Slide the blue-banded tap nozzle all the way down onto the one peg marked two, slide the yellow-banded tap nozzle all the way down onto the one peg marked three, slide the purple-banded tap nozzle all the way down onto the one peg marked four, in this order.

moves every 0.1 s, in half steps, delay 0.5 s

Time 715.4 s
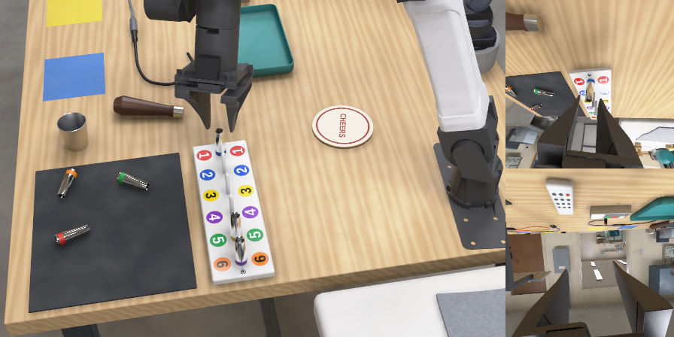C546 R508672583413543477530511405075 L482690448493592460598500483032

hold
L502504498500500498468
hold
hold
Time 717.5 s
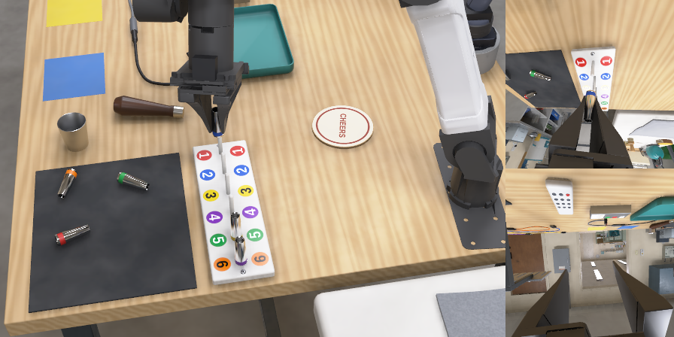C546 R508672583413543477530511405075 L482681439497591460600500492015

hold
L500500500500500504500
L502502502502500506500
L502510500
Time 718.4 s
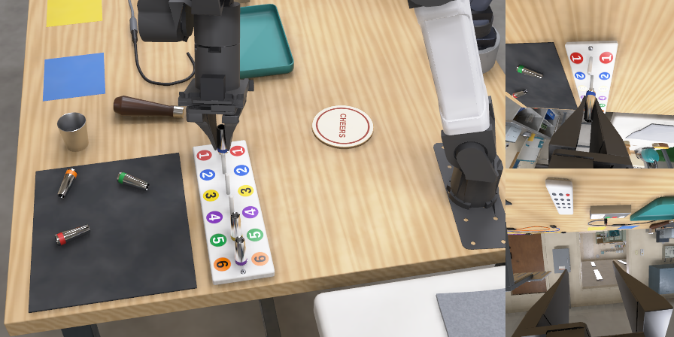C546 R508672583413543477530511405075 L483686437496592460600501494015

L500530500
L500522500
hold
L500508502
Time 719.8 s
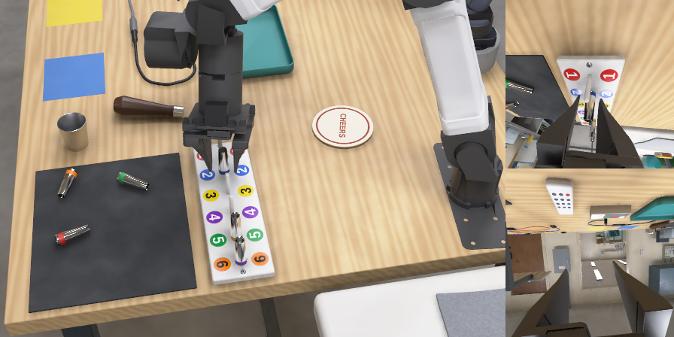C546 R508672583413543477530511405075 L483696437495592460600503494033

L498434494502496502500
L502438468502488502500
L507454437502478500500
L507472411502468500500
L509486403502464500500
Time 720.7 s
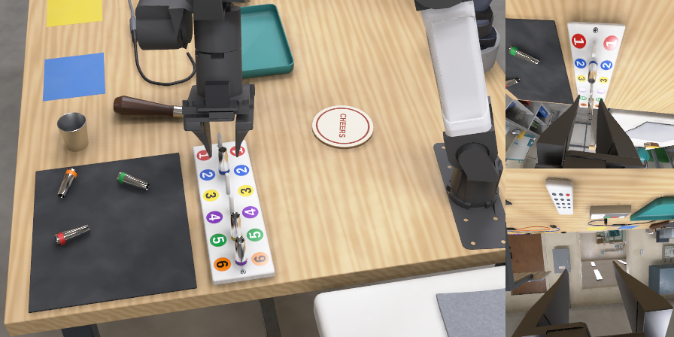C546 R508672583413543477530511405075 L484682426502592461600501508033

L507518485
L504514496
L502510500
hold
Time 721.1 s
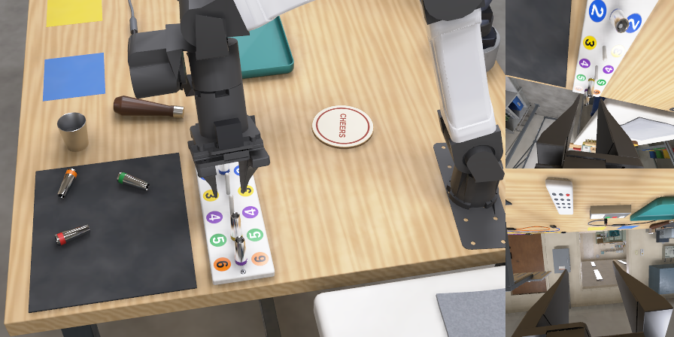C546 R508672583413543477530511405075 L486682411510592463596501527033

hold
hold
L504516498
L506530494498500502500
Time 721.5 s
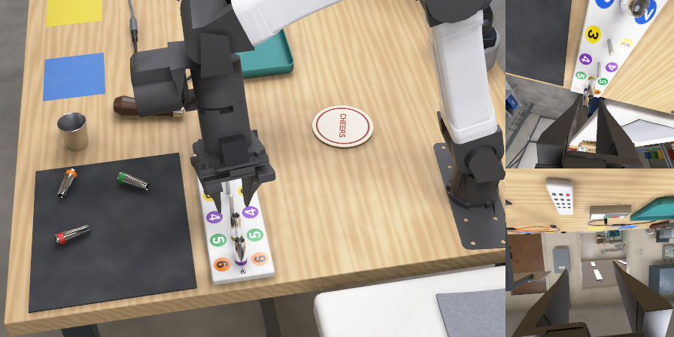C546 R508672583413543477530511405075 L487685409511592463596501529033

L507542491
L505546490
L503536490
L503526492
L504518494
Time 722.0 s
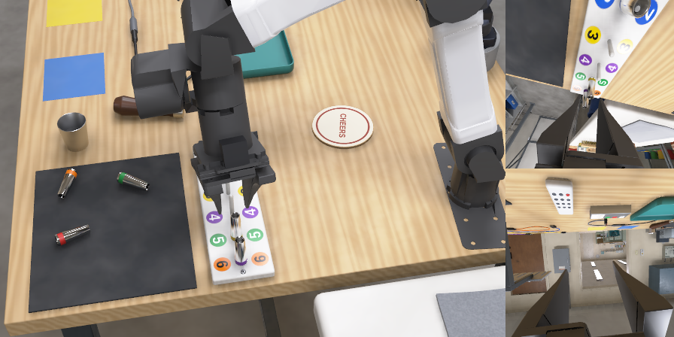C546 R508672583413543477530511405075 L487687409511592462596501529033

hold
hold
hold
L502506498500500498467
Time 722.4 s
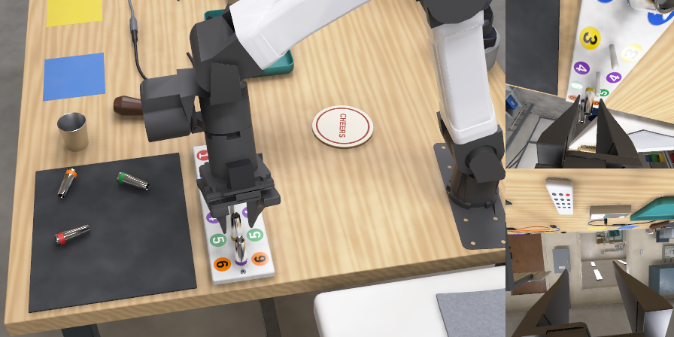C546 R508672583413543477530511405075 L488694407509592462596502529033

hold
L502504498
hold
L502496498
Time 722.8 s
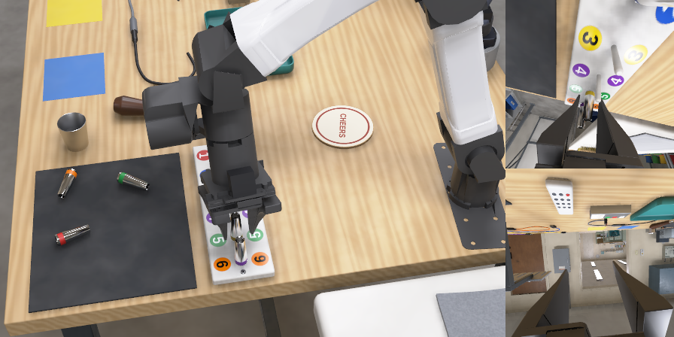C546 R508672583413543477530511405075 L488695407509592462596502529033

L500482496
L498462496
L496446496
L496438496
L496440498
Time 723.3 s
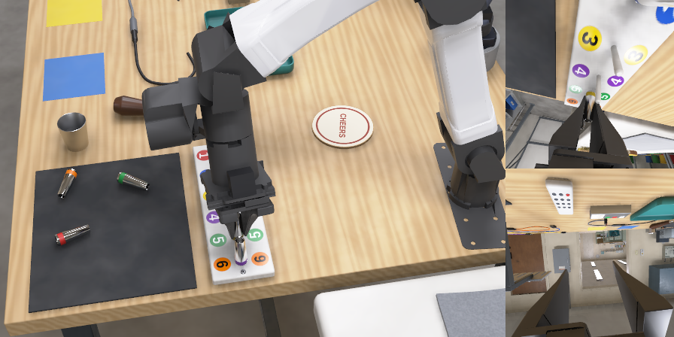C546 R508672583413543477530511405075 L488696407510592462596502529015

L497450510498504502500
L496462528498510502500
L492474559500520502500
L486484585500530502500
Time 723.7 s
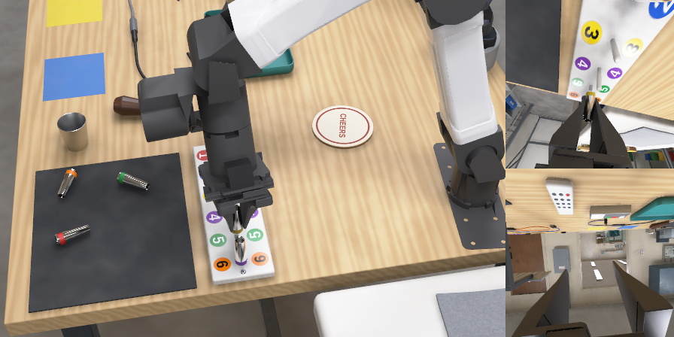C546 R508672583413543477530511405075 L488689407511592462596501529015

L487496587500530502500
L489508565500522502500
L495516538500514500500
L500518520
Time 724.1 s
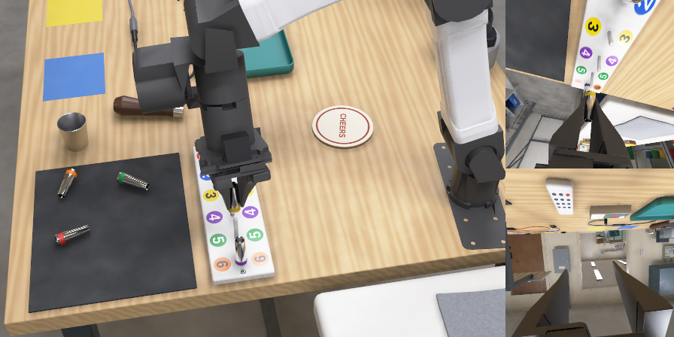C546 R508672583413543477530511405075 L488681411509592461597501524015

L502516506
hold
hold
hold
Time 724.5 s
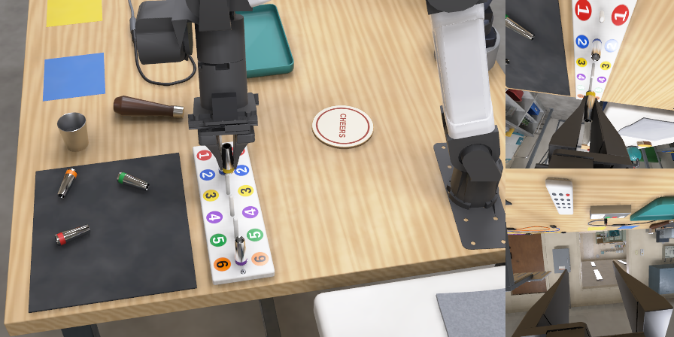C546 R508672583413543477530511405075 L485681425501592461600502507015

L498512504
L498520506498500498500
L498528504
L498532502
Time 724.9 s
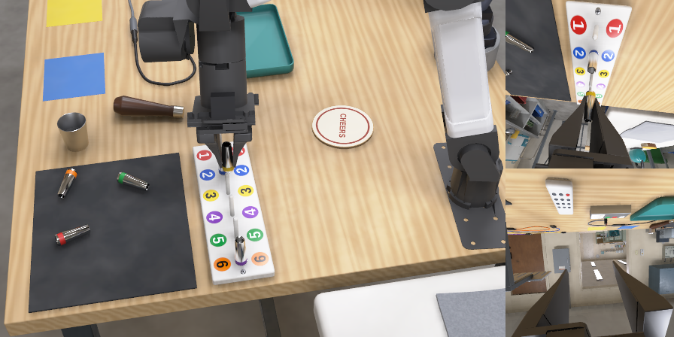C546 R508672583413543477530511405075 L485683427501592461600502505015

L500538500
L502542500
L502542502
L500538502
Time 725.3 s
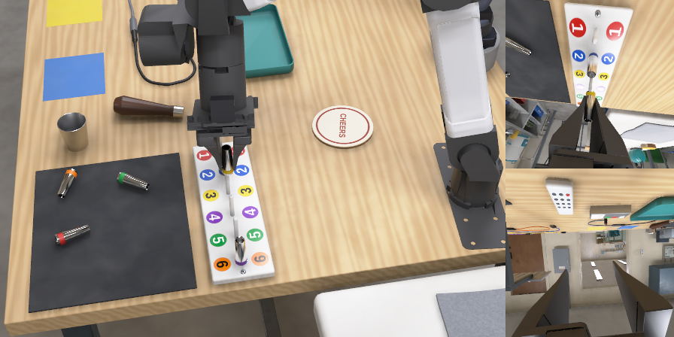C546 R508672583413543477530511405075 L485686427501592460600501505015

L500530500
L502520500
L502520500
hold
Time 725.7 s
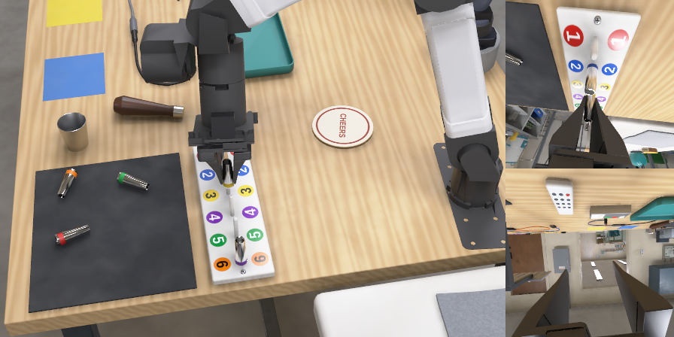C546 R508672583413543477530511405075 L485694427501592460600501505015

hold
L500500500500500500500
hold
hold
hold
L498502500500500500518
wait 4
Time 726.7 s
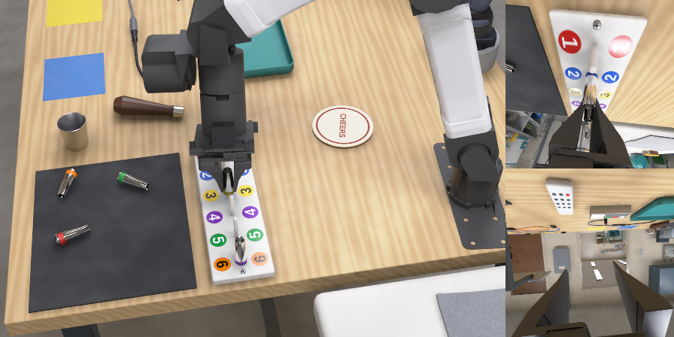C546 R508672583413543477530511405075 L485696427501592460600501506015

L500500502
L502496504
L500474506
L499448508
L497436490500494502500
L503440460500484502500
L507458429500474500500
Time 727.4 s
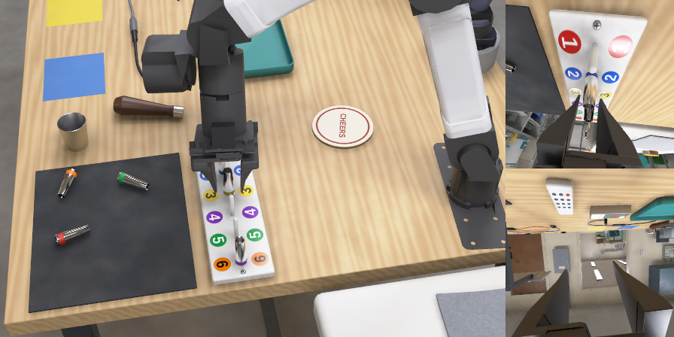C546 R508672583413543477530511405075 L485696427502592460600501506033

L510472401502466500500
L510484397502464502500
L511492405500466502500
L509502429500474500500
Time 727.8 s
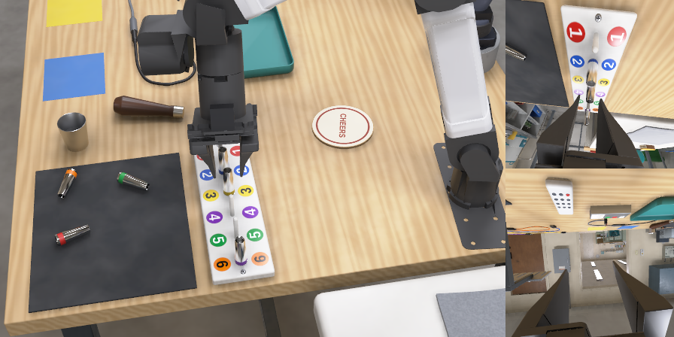C546 R508672583413543477530511405075 L486686425503592460599501510033

L506514453502484498500
L506518475502492498500
L503516488
L502512496
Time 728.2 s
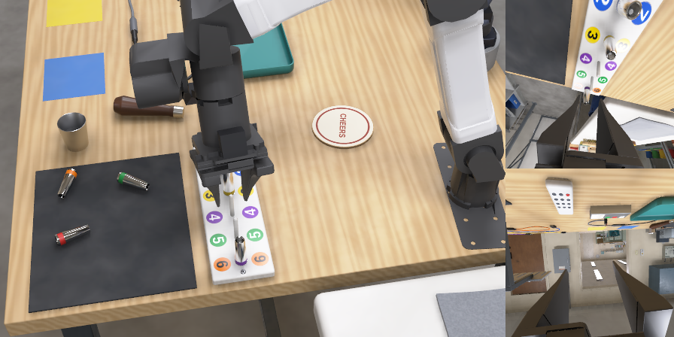C546 R508672583413543477530511405075 L487682405512592462594501533033

hold
hold
L508518495500500500500
L512532493498500502500
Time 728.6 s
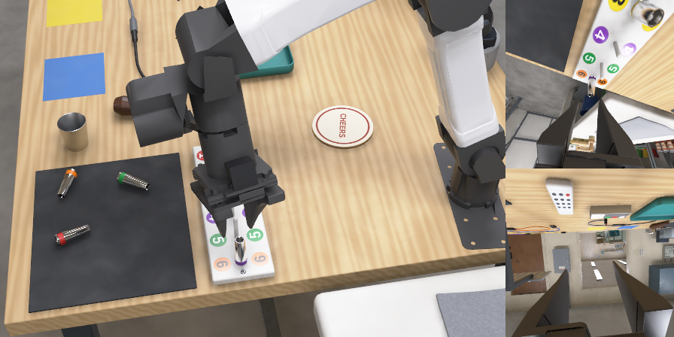C546 R508672583413543477530511405075 L488684399515592464592501540033

L511542491
L507540491
L503532492
L504526494
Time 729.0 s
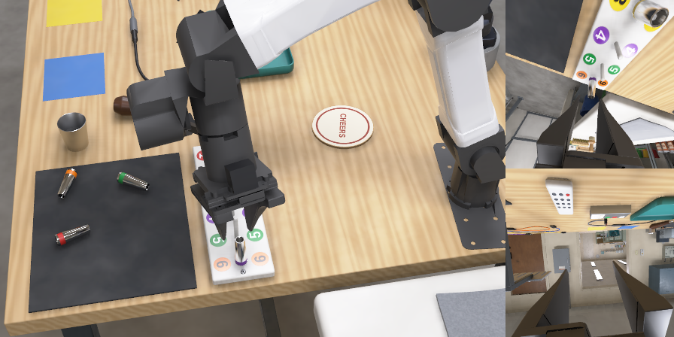C546 R508672583413543477530511405075 L488686399515592464592501540033

L502516496
L504512496
hold
hold
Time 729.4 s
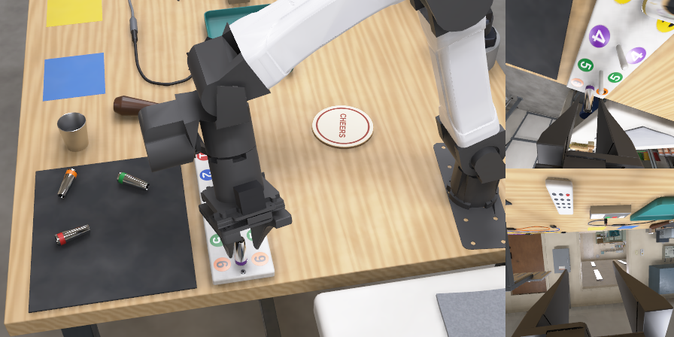C546 R508672583413543477530511405075 L490694397514592463592502540033

hold
L502506500500500498467
hold
hold
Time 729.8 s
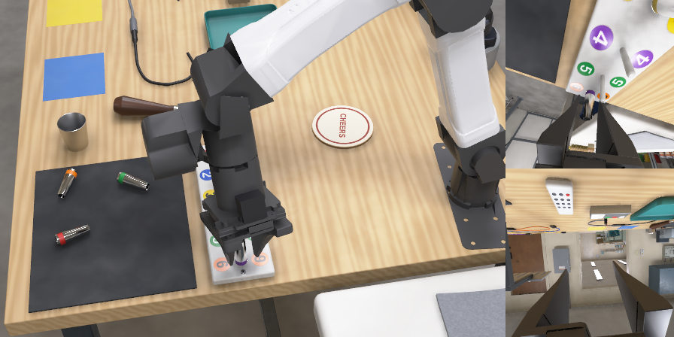C546 R508672583413543477530511405075 L490695397513592463592503540033

hold
L500496498
L500482498
L498466498
L498450498
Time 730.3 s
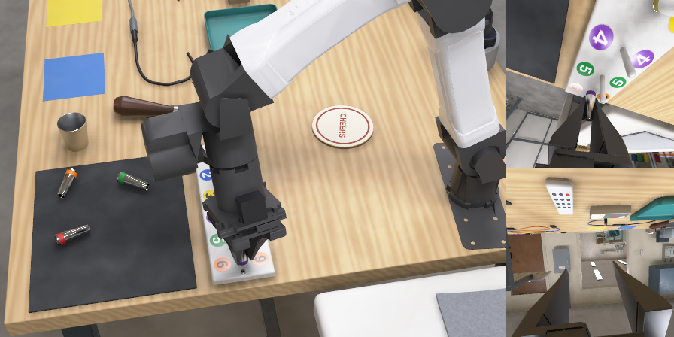C546 R508672583413543477530511405075 L490695397514592463592502540015

L498440494498500502500
L496440496
L495450508498504502500
L496462530498512500500
L495474561500520500500
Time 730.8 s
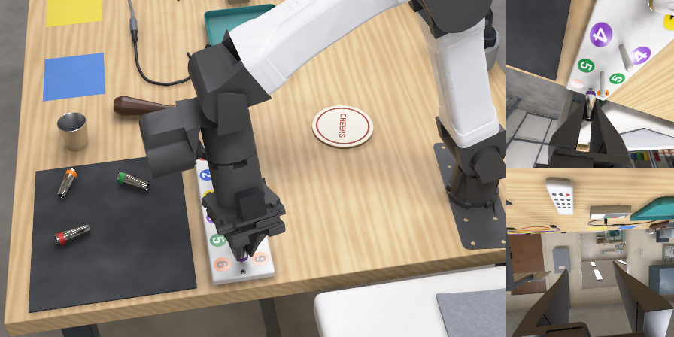C546 R508672583413543477530511405075 L490692397515592463592501540015

L489484587500530502500
L488498585500530502500
L495512567498522500500
L499518538498512500500
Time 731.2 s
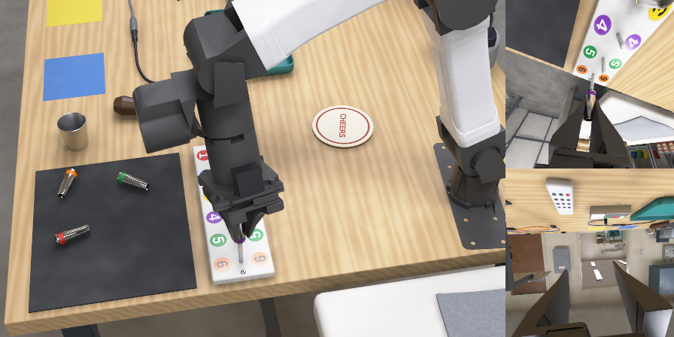C546 R508672583413543477530511405075 L490682398514592463592502538015

L499516518
L498510506
hold
hold
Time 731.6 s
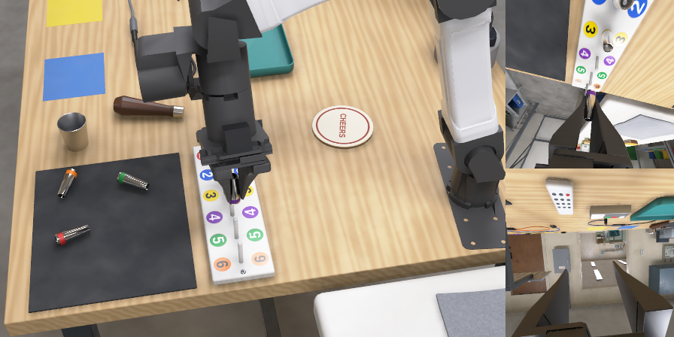C546 R508672583413543477530511405075 L488681413506592461598502521015

L500500498500500500500
hold
hold
L496502500
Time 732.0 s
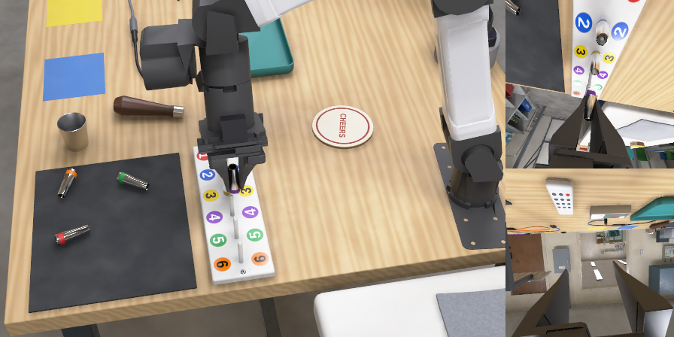C546 R508672583413543477530511405075 L487684417505592460598502517015

L492506501500500498500
L494516500
L496526498
L498534502
L500540500
L502542498
L502540498
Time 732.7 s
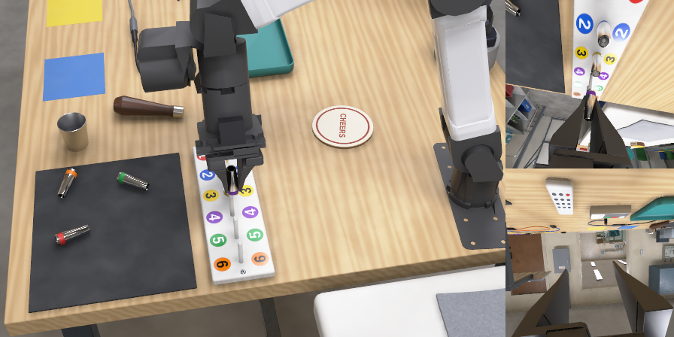C546 R508672583413543477530511405075 L487685416506592460598501518015

L500530502
L500520502
L500512498
hold
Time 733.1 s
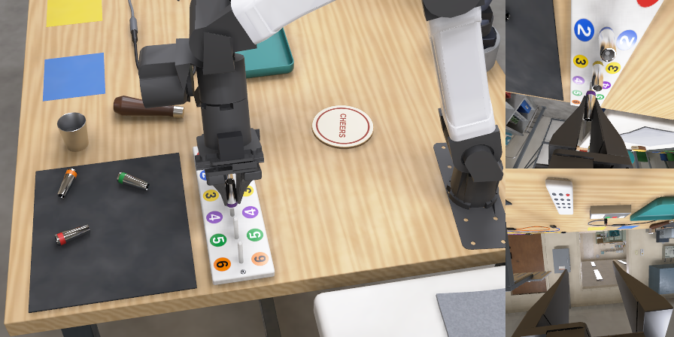C546 R508672583413543477530511405075 L487692416506592460598501518015

L498512502
hold
hold
L500500500
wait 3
L498502500500500502518
hold
hold
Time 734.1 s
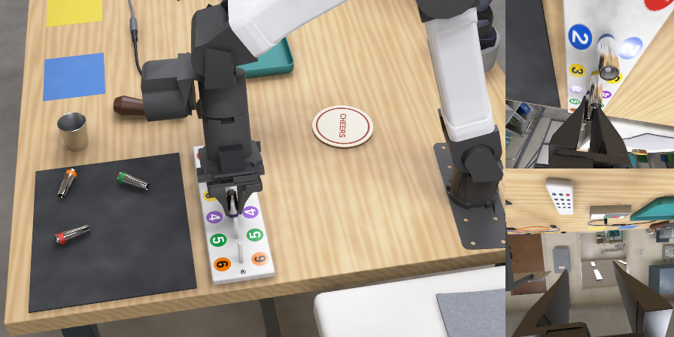C546 R508672583413543477530511405075 L487695417506592460598501517015

hold
L498498502500500500500
L498494502
L498488502500500500500
L496470504
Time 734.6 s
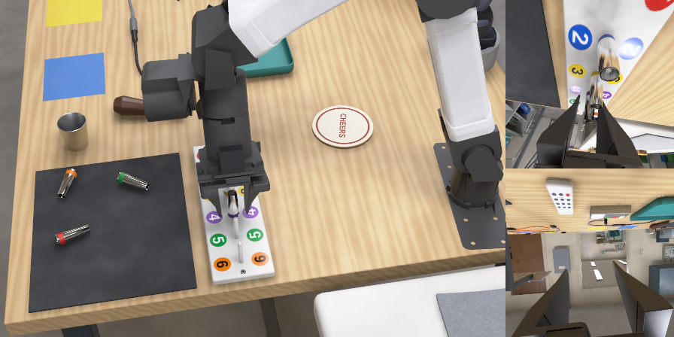C546 R508672583413543477530511405075 L487696417506592460598501517033

L495446510
L505428510
L520424504
L546436502
L569450507
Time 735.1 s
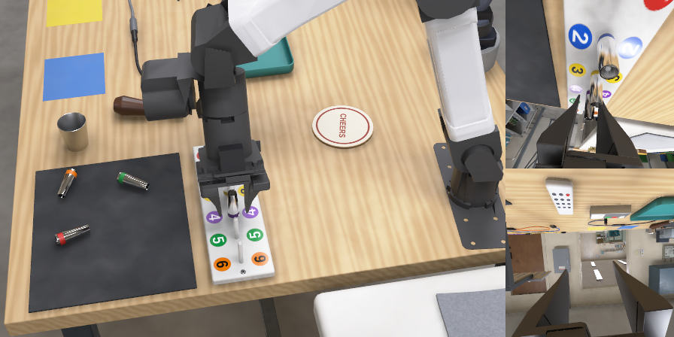C546 R508672583413543477530511405075 L487694417506592460598501517033

L577462504
L569472505
L552482504
L538488503
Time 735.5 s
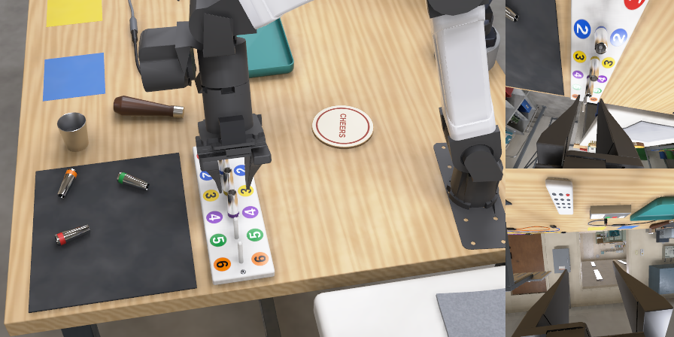C546 R508672583413543477530511405075 L489682418506592460599501517033

L522492502
hold
hold
hold
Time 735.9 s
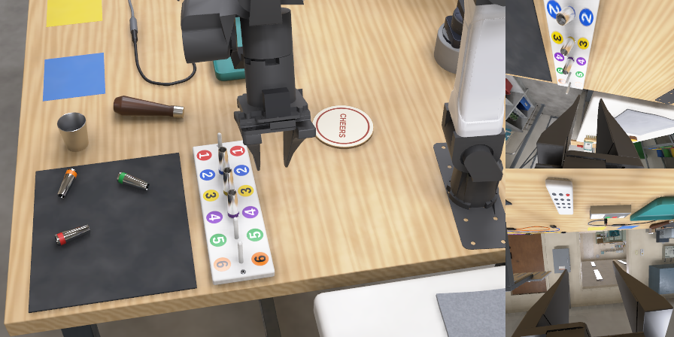C546 R508672583413543477530511405075 L503675419506592460599502517033

hold
hold
hold
hold
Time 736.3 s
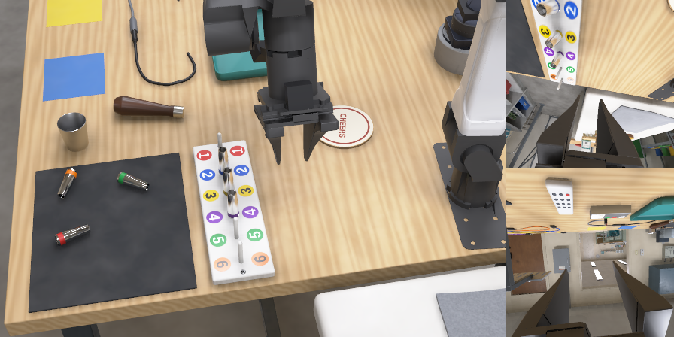C546 R508672583413543477530511405075 L506673419506592460599501517033

hold
hold
hold
hold
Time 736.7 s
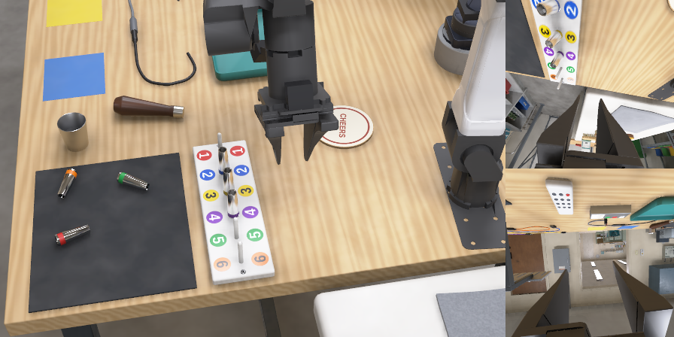C546 R508672583413543477530511405075 L506673419506592460599501517033

hold
hold
hold
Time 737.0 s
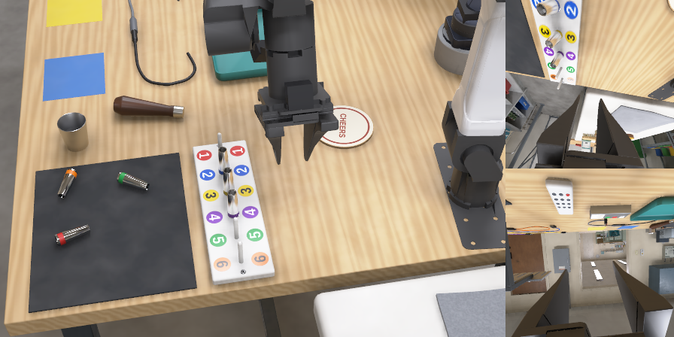C546 R508672583413543477530511405075 L506673419506592460599501517033

hold
hold
hold
hold
hold
hold
hold
hold
hold
hold
hold
hold
hold
hold
hold
hold
hold
hold
hold
hold
hold
hold
hold
hold
hold
hold
hold
hold
hold
hold
hold
L502500502
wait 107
done
